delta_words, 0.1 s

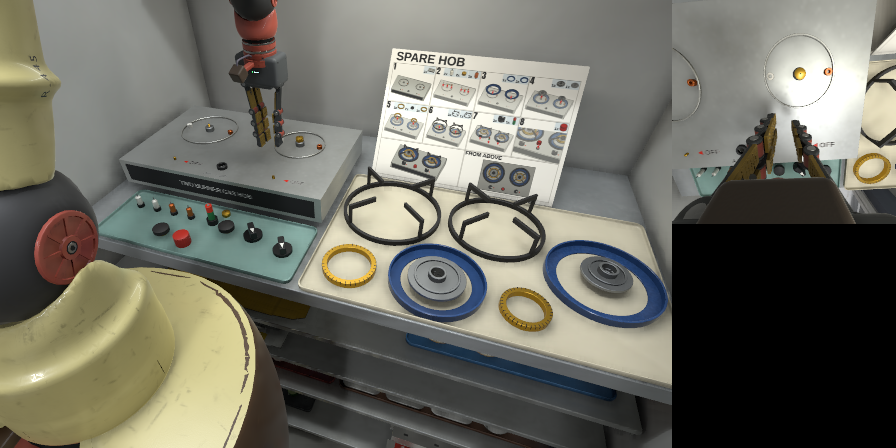R -152 433 800, -1 100 -1, 93 0 -36, 24. Base. Camera 1381, -1 66 75, 100 1 0

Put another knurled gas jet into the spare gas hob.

R left 10 down 1 near 12 ccw 15 B500500500
